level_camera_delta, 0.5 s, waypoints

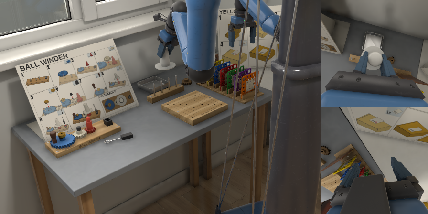R 328 612 1791, 0 100 0, 95 0 33, 94. L -25 590 1662, -32 87 37, 75 -1 67, 37. Base. Camera 776, -3 45 89, 100 7 0

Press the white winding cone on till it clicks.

R500500500 L373501350499445500463 B500500500
